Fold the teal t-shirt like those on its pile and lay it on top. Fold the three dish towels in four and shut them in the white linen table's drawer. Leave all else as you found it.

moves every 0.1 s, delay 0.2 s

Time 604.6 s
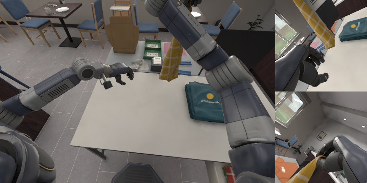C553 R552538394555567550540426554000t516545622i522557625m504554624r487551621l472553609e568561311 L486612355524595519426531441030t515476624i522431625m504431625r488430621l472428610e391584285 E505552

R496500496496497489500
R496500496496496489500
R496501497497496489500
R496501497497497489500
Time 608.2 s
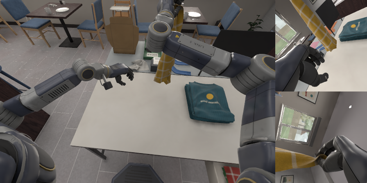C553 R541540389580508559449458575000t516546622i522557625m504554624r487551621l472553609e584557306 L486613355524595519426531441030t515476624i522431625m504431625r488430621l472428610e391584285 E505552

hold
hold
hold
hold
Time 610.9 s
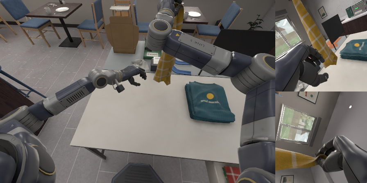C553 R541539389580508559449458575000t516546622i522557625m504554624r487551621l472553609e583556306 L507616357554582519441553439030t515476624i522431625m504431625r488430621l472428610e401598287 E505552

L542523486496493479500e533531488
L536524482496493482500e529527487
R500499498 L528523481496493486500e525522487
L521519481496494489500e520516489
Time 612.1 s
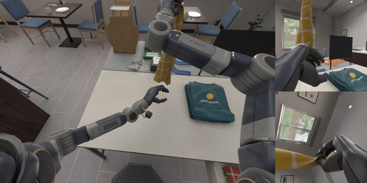C553 R541539389580508559449458575000t516546622i522557625m504554624r487551621l472553609e583556306 L540634346585546526487565425030t515476624i522431625m504431625r488430621l472428610e425623277 E505552

hold
L501499498
hold
hold
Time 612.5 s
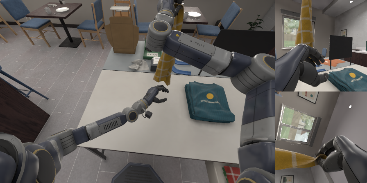C553 R541539389580508559449458575000t516546622i522557625m504554624r487551621l472553609e583556306 L540634346585546526487565425030t515476624i522431625m504431625r488430621l472428610e425623277 E505552

hold
R499499498 L499499498500499499500
R497499497500501500500 L499499498499497499500
R495499496500503500500 L500499498498495498500
R494499495500504500500 L499499498497494497500i499501500l500501500
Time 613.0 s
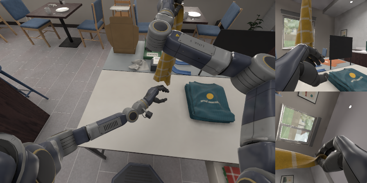C553 R540539389580508559449458575000t516546622i522557625m504554624r487551621l472553609e583556306 L540634346585545526488565425030t515476624i522431625m504431625r488430621l472428610e425623277 E505552

R494499496500504500500 L499499498497494498500
R493499496500503500500 L499500498497494498500
R494500496500503500500 L499500497497493497500
R494500496500504500500 L499499497497493497500
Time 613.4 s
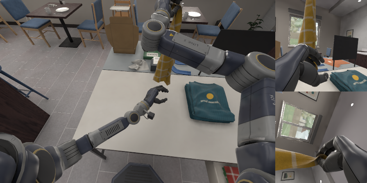C553 R538539388583508555452458577000t516546622i522557625m504554624r487551621l472553609e579556308 L540633346584544531496562422030t515476624i521431625m504431625r488430621l472429610e431629266 E505552

R494500495500504500500 L499499498497494497500
R494499495501503500500 L499500498497494497500
R494499496501504499500 L498500498497493497500
R493500496500504499500 L499499498497493498500
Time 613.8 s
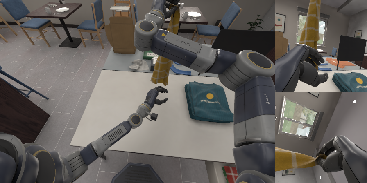C553 R536539386586508551457458580000t516546622i522557625m504554624r487551621l472553609e574556310 L539633346583542537507558419030t515476624i521432625m504431625r488430621l472429610e438632258 E505552

R493500496500504500500 L499499498497494498500
R494499496500503500500e490497502 L499500498497494497500
R494499496500503500500e489496502 L499500497497494497500
R494500496500504500500e488499502 L499500497496494497500t500499500m500501500r500501500
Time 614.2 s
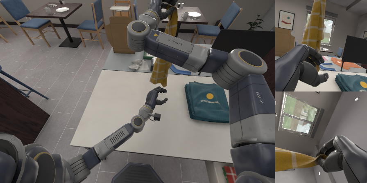C553 R533539385589507546461458582000t516546622i522557625m504554624r487551621l472553609e569555311 L539634346580541543517554418030t515476624i521432625m504431625r488430621l472429610e440633255 E505552

R494500495500504500500e488500502 L499499498497493497500
R494499495500503500500e488499502 L499499498497493498500
R494499496500503500500e490498501 L500500498497494498500
R494500496500504500500 L500499498497494497500
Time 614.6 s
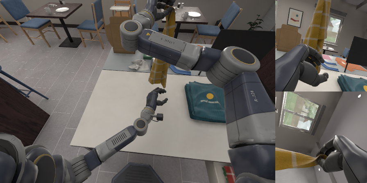C553 R531540383591508541466458584000t516546622i522557625m504554624r487551621l472553609e564554312 L538633345578539549528549417029t515475624i521432625m504431625r488431621l472429610e441633255 E505552

R494499496500504500500 L499499498497493497500
R494499496500503500500 L499500498497494498500
R494499495500503500500 L499500498497494498500
R495500496500504500500 L499499498497494498500
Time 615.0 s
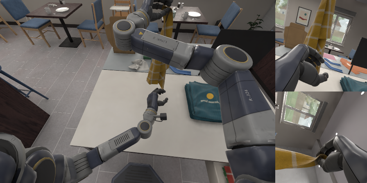C553 R528539382593508536470458586000t516546621i522557625m504554624r487551621l472553609e559553312 L538633345574539555538543418028t515475624i521432625m504432625r488431621l472429610e442633258 E505552

R497500497 L500499498498496498500
hold
R500499498
hold
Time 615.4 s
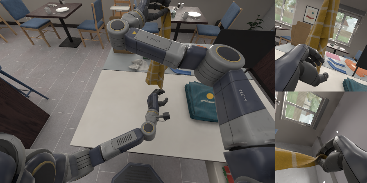C553 R526539381595508531474458587000t516546621i522557625m504554624r487551621l472553609e555553312 L538633345571539559546538420028t515475624i521432625m504432625r488431621l472429610e444632261 E505552

hold
hold
R497499498500501500500 L500500499499498499500
R495499497500503500500 L500500498497495498500
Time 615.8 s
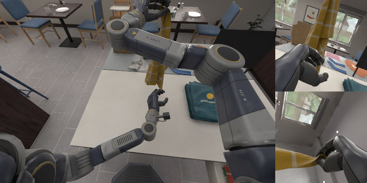C553 R526539381595508532474458587000t516546621i522557625m504554624r487551621l472553609e555553312 L538633345571539559546538420028t515475624i521432625m504432625r488431621l472429610e444632261 E505552

R494499496501504500500 L499499498497493497500
R494500495501504500500 L499499498497493497500
R494500495500504500500 L500499498497494498500
R494500496500503500500 L500499498497494498500
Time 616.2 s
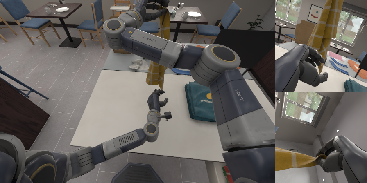C553 R524539380596508528477458588000t516546621i522557625m504554624r487551621l472553609e552553312 L537633345568539562552534422028t515475624i521432625m504432625r488431621l472429610e445632263 E505552

R495499496500503500500 L499500499497494497500
R495500495500504500500 L499500498497494497500
R494499495500504500500 L499499498496493498500
R494499496500503500500 L500499498496493498500
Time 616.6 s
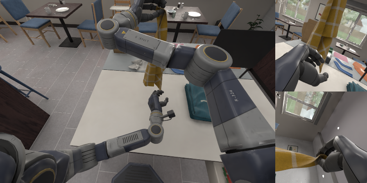C553 R522540378597508523482458589000t516546621i522557625m504554624r487551621l472553609e547553312 L537633345563539567560528426028t515475624i521432625m504432625r488431621l472429610e448631267 E505552

R495499496500503500500 L500499498497494497500
R495500496500504500500 L500499498497494497500
R494500496500504500500 L500499499497493498500
R494500496500503500500 L500500498497493498500
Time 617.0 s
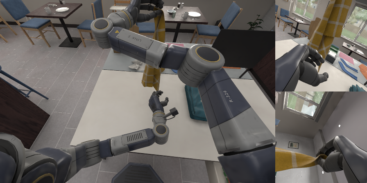C553 R519540377598508518487458590000t516546621i522557625m504554624r487551621l472553609e542553311 L537633344558541570568523430028t515475624i521432625m504432625r488431621l472429610e452630270 E505552

R494499495500503500500 L500499498497494497500
R495499495500504500500 L500499498497494497500
R494499496501504500500 L500499498497494498500
R494500496501503500500 L499499499497494497500
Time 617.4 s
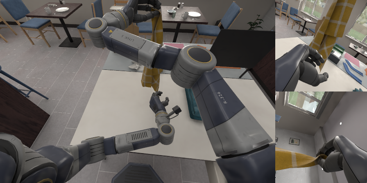C553 R517540376599508513492458590000t516546621i522557625m504554624r487551621l472553609e536553310 L536633344553542574575517436028t515475624i521432625m504432625r488431621l472429610e456628273 E505552

R495500496500503500500 L499500498497494497500
R495500495500504500500 L500499498497494498500
R495499495500504500500 L500499498496493498500e511493509
R495499496500503500500 L500499499497493497500
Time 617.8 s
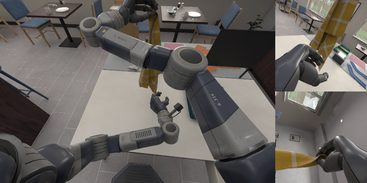C553 R514540374599508507497458591000t516546621i522557625m504554624r487551621l472553609e530553308 L536633344547543577582510444028t515475624i521432625m504432625r488431621l472429610e460627275 E505552

R494500496500503500500 L500499499497494497500
R494500496500503500500 L500499498497494498500
R496499496500503500500 L500499498497495498500
R498499496 L500500498498497499500
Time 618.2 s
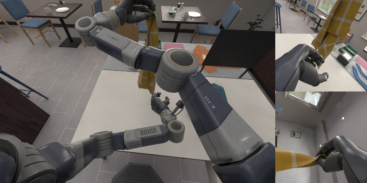C553 R511540373600508501502458591000t516546621i522557625m504554624r487551621l472553609e524552306 L535633344541545579588503452028t515475624i521432625m504432625r488431621l472429610e464625278 E505552

L500499499499498499500
hold
hold
hold
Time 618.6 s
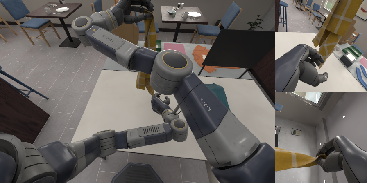C553 R510540372600508498505458591000t516546621i522557625m504554624r487551621l472553609e521552304 L535633344538547580590500457028t515475624i521432625m504432625r488431621l472429610e467624279 E505552

hold
R500499498
hold
hold
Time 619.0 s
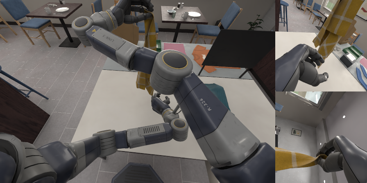C553 R510540372600508498505458591000t516546621i522557625m504554624r487551621l472553609e521552304 L535633344538547580591500458028t515475624i521432625m504432625r488431621l472429610e467624279 E505552

hold
hold
hold
hold
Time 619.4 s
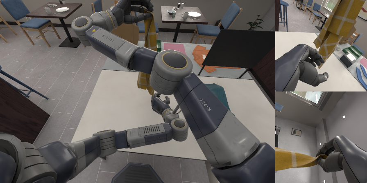C553 R510540372600508498505458591000t516546621i522557625m504554624r487551621l472553609e521552304 L535633344538547580591500458028t515475624i521432625m504432625r488431621l472429610e467624279 E505552

hold
hold
hold
hold
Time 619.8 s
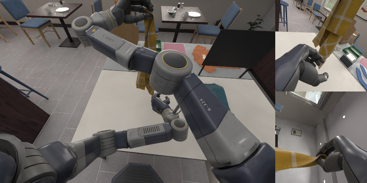C553 R510540372600508498505458591000t516546621i522557625m504554624r487551621l472553609e521552304 L535633344538547580591500458028t515475624i521432625m504432625r488431621l472429610e467624279 E505552

hold
hold
hold
hold
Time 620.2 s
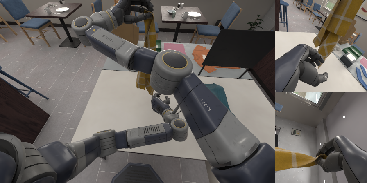C553 R510540372600508498505458591000t516546621i522557625m504554624r487551621l472553609e521552304 L535633344538547580591500458028t515475624i521432625m504432625r488431621l472429610e467624279 E505552

hold
hold
hold
hold
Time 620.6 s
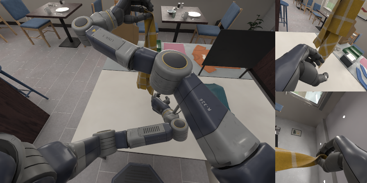C553 R510540372600508498505458591000t516546621i522557625m504554624r487551621l472553609e521552304 L535633344538547580591500458028t515475624i521432625m504432625r488431621l472429610e467624279 E505552

hold
hold
hold
hold
